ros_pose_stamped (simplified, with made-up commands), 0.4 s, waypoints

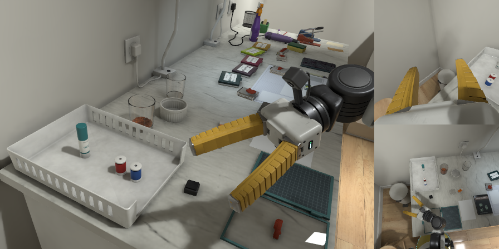R 248 409 223, -12 92 -36, 99 15 4, 95. Camera -25 560 509, 78 -30 -55, -31 -95 9
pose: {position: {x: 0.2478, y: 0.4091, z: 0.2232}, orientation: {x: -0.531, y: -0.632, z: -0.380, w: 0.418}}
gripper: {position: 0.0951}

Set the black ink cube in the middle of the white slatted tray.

pose: {position: {x: 0.3259, y: 0.3802, z: 0.1571}, orientation: {x: -0.713, y: -0.558, z: -0.318, w: 0.280}}
gripper: {position: 0.0661}
